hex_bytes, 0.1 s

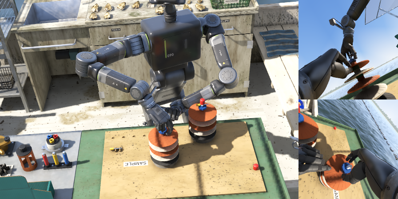R -41 1325 1386, -1 100 0, 79 1 -62, 46, tips 15 16 124, 24 77 125, 6 77 125, -10 40 66, -21 40 59. L -28 1366 1447, -23 21 -95, 5 98 20, 0, tips 15 -40 124, 16 -53 125, 7 -45 63, -10 -43 56, -22 -42 51. Base. Camera 1538, -5 64 77, 100 8 0

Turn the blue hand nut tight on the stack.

8038048057FC7F761B85A800800800800800800800800800800800800800800800800800800800800800FFF800800800800800800800800800800800800800800800800800800
